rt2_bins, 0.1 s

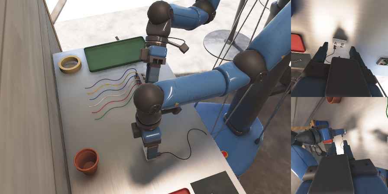R 561 105 186, 40 56 -72, -11 -75 -65, 26. L 622 222 64, 0 0 -100, -15 -99 0, 72. Camera 778 559 729, -26 -59 -76, -91 41 0

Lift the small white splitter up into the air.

0 128 128 128 128 128 128 184 128 128 128 128 128 128 60
